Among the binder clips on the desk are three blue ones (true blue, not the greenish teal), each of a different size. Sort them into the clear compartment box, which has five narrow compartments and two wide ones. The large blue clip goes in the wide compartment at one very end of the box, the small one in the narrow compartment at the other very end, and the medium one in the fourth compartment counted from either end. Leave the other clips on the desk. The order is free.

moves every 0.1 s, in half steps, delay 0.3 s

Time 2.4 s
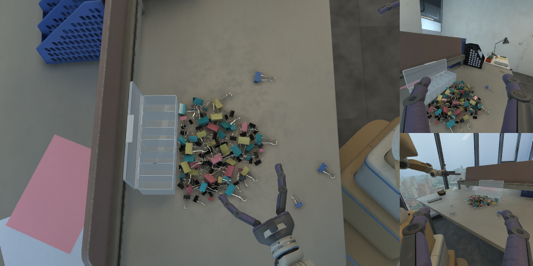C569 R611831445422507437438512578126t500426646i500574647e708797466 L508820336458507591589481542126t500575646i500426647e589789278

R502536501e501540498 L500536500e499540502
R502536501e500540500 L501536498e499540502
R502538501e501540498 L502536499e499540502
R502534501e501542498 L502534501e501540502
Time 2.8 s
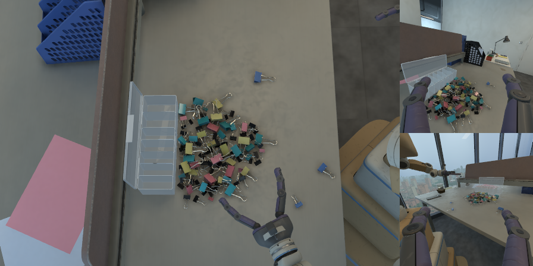C569 R611840445422507437438513578126t500426646i500574647e708806466 L508829337458507591589481542126t500575646i500426647e589798278

R502524501e505540497 L502524501e504540501
R501514498e505528497 L502514501e504528501
Re501512498 Le502510501
R502500501 L502498499
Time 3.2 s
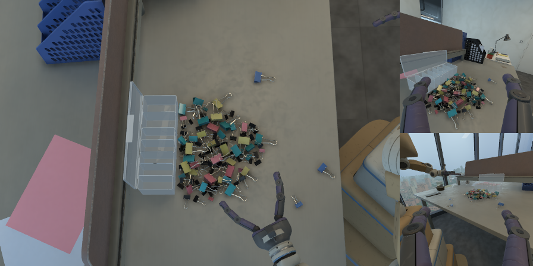C569 R611847445422507437438513578126t500426646i500574647e708815465 L508836337458507591589481542126t500575646i500426647e589807279

hold
hold
L521518500490500499500t500496500i500505500
L544538500478498498500t500488500i500512500
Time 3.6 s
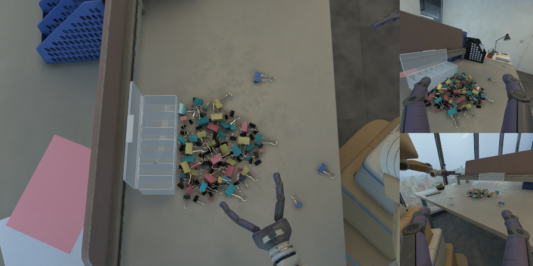C569 R611848445422507437438512578126t500426646i500574647e708816465 L508837337458507591589481542126t500575646i500426647e589808279

L561550498470498496500t500488500i500512500
L569556499464498494500t500490500i500511500
L569560499462500494500t500493500i500511500
L569564499462500494500t500495500i500511500
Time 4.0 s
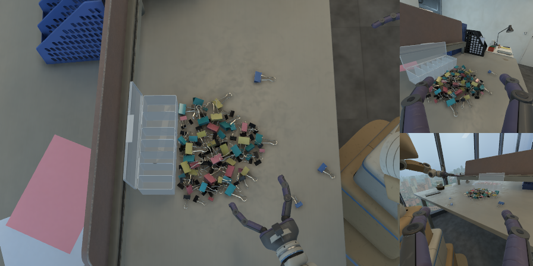C569 R611848445422507437438513578126t500426646i500574647e708816465 L516845336458521588588485546111t500564646i500437647e597806278

L566566500463500492500t500495500i500511500
L562566501465502492500t500494500i500511498
L554564499467502491500t500493500i500511494
L546560498471502492500t500492500i500512488
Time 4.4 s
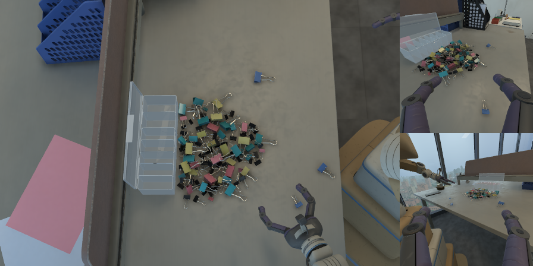C569 R611848445422507437438512578126t500426646i500574647e708816465 L531860336459547578587495549090t500556646i500449647e610803280

L537552500483502495500t500492498i500512486
L529544500492500498500t500492495i500511490
L515524498t500492492i500510495
L504506499t500491489i500508498
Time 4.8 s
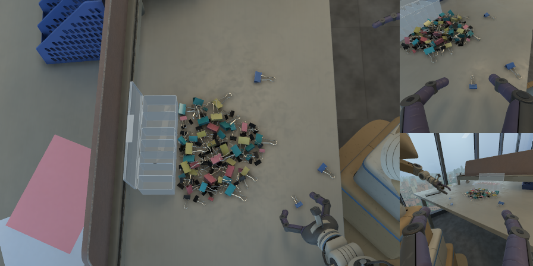C569 R611848445422507437438512578126t500426646i500574647e708816465 L542874336462563568588500548064t500547646i500466636e615803284

Lt500488488
L500498500t500490492
Lt500493496i500501500
Lt500495499
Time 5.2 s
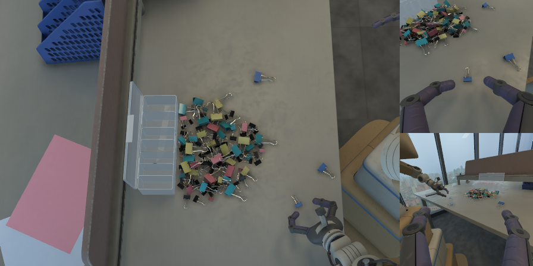C569 R611848445422507437438512578126t500426646i500574647e708816465 L544877336462564567587500549041t500534634i500476631e616803285

L501498498t500496500
L499496498t500500501i500506498
Lt500498500i500501500
Li500499501
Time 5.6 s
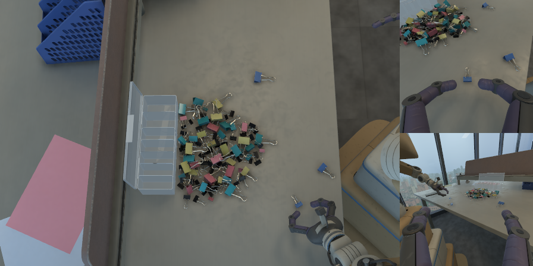C569 R611848445422507437438512578126t500426646i500574647e708816465 L544877336462564567587500549032t500526630i500477630e616803285

Li500497501
hold
L499506504
L494516515498502499500
L490524520
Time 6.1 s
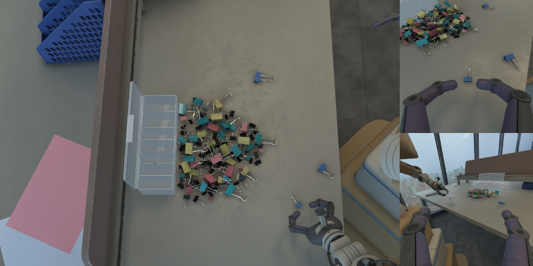C569 R611848445422507437438512578126t500426646i500574647e708816465 L544877336462564567587500549030t500524630i500477631e616803285

L493526519
L494526515501500498500
L497524510
L499520504
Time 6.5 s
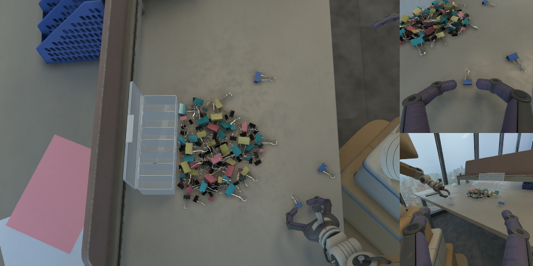C569 R611848445422507437438512578126t500426646i500574647e708816465 L542882339463564567588501548030t500524630i500477631e613807287

L499514502
L500508500
L501504498498500499500
hold
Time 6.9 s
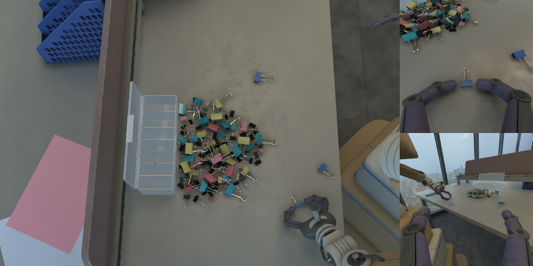C569 R611848445422507437438512578126t500426646i500574647e708816465 L541886341464564567588500548030t500523630i500477630e611810288

hold
Lt500496501i500504501
hold
Li500504501
Lt500497500i500505500
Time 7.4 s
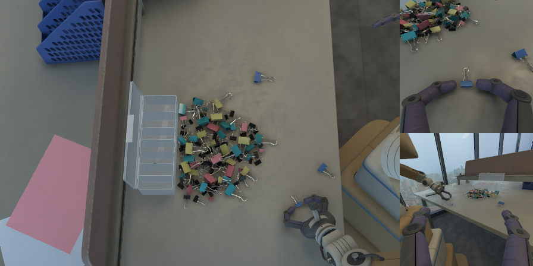C569 R611848445422507437438512578126t500426646i500574647e708816465 L541886341464565567588500548030t500523629i500477630e611810288

Li500505500
Li500505500
Lt500498501i500504501
Lt500497501i500504501
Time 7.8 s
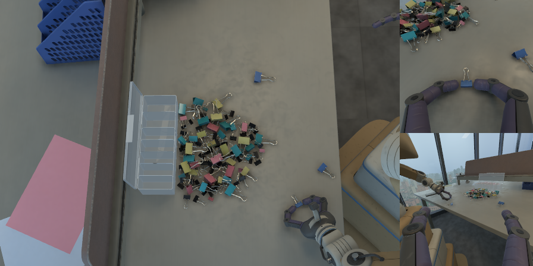C569 R611848445422507437438512578126t500426646i500574647e708816465 L542886341464565567588500548021t500519629i500482630e611810288

Lt500501500i500501500
Lt500500499i500503498
L499496498t500499499i500504498
L494480498t500497499i500505498
L485456500502496501500t500497500i500503499
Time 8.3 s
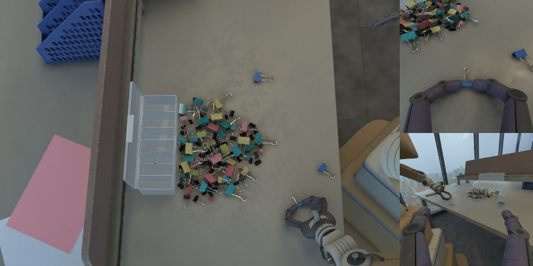C569 R611848445422507437438512578126t500426646i500574647e708816465 L541887341464565567588500548016t500518629i500485630e611810288

L481436503502490501500t500498500i500502500
L469424506501482502500
L452420507501472502500i500503499
L430428512503466503500
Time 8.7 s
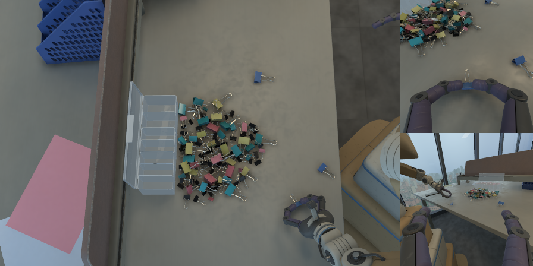C569 R611848445422507437438512578126t500426646i500574647e708816465 L538878341461565566586500551013t500517629i500487630e613807287

L411448514503464503500
L401470514503464503500
L396484514503464503500
L396490516503464505500
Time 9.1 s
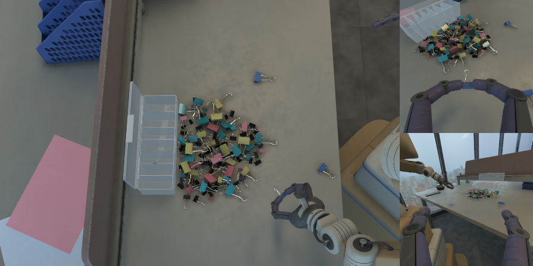C569 R611848445422507437438512578126t500426646i500574647e708816465 L523864343446563556572500570013t500517630i500487630e613810291

L396492516501464504500t500497499i500504499
L398492517501464504500
L396492516501464504500i500505498
L393492518501464504500t500496498i500506497
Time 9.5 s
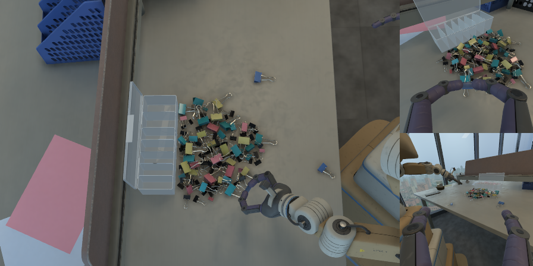C569 R611848445422507437438513578126t500426646i500574647e708816465 L499861347431561540550500586013t500517630i500487630e602822302

L395494518499464504500
L398496517499464502500
L402496516499466502500
L409498514497472503500
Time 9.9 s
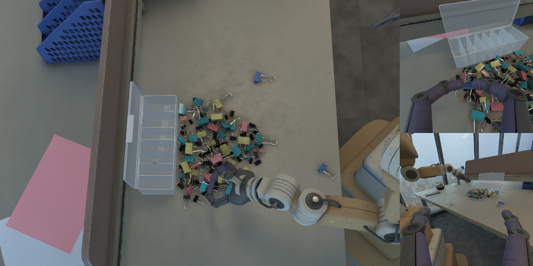C569 R611848445422507437438513578126t500426646i500574647e708816465 L475860350421558521526500597013t500517630i500487631e587830322

L418502510497478503500
L429506507498486501500
L443510505
L460508501
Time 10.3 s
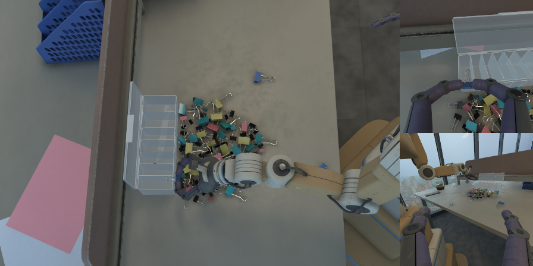C569 R611848445422507437438513578126t500426646i500574647e709816465 L455860353418557504505500600013t500517630i500487631e569829336

L484502500
hold
L502498499t500498499i500504498
hold
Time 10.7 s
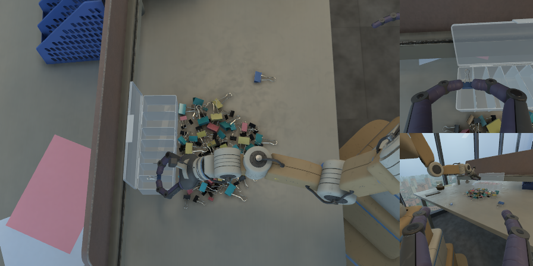C569 R611848445422507437438513578126t500426646i500574647e709816465 L446862354418557502502500600013t500517630i500487631e560827339

L501502498
L502510494501500502500
L504518495
L503520497
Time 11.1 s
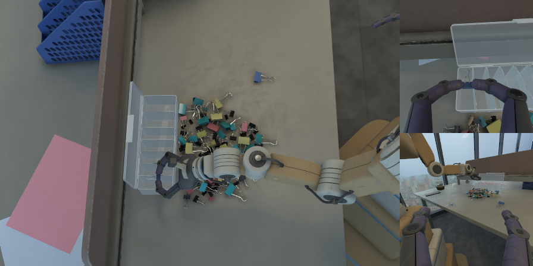C569 R611848445422507437438513578126t500426646i500574647e709816465 L446862354418557502502501600013t500517630i500487631e560827339

L501516496
L501510496
L502506499
hold
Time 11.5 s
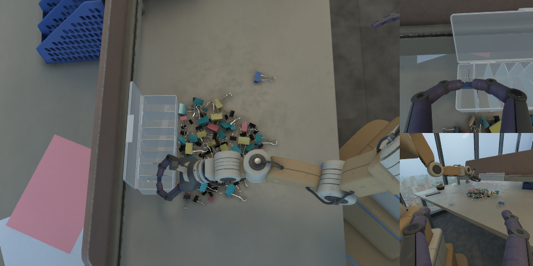C569 R611848445422507437438513578126t500426646i500574647e709816465 L446866353417556502502500600013t500517630i500487631e561827339

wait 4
L502496499
hold
hold
hold
Lt500499500i500502499
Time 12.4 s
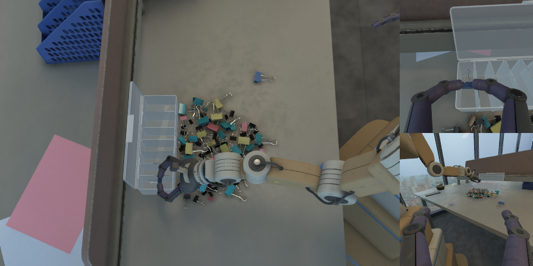C569 R611848445422507437438513578126t500426646i500574647e709816465 L446867353417556502502500600013t500517630i500487631e561827339

Lt500499500i500501500
Lt500502500i500498500
Lt500505500i500495500
Lt500507500i500491500
Lt500504500
hold
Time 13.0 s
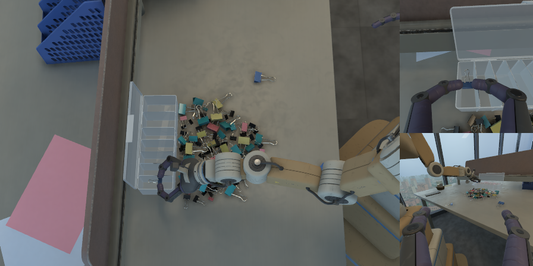C569 R611848445422507437438513578126t500426646i500574647e709816465 L446867353417556502502500600014t500518630i500486631e561827339

hold
hold
hold
hold
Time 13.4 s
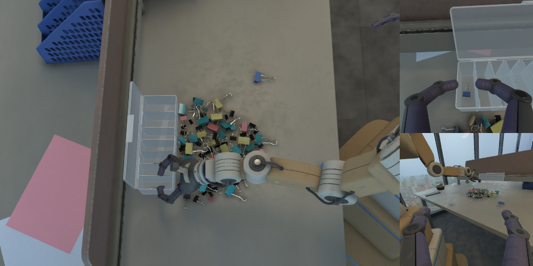C569 R611848445422507437438513578126t500426646i500574647e709816465 L446867353417556502502500600028t500523630i500478631e561827339

hold
L523478500t500504500i500496500
L546462500e543514489
L570460501e561516488
L590468506e577514492
L600480507
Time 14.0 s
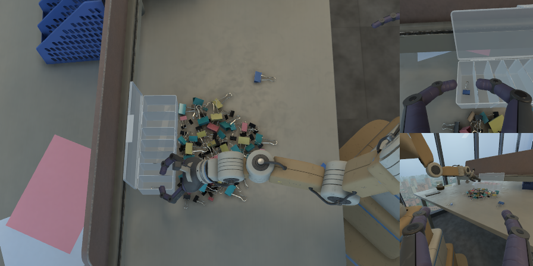C569 R611848445422507437438513578126t500426646i500574647e709816465 L451864353417556502502500600033t500526630i500475631e566828338

L604494508
L603500510
L606502509500500500500e590492484
L607504509500510500500e584488447
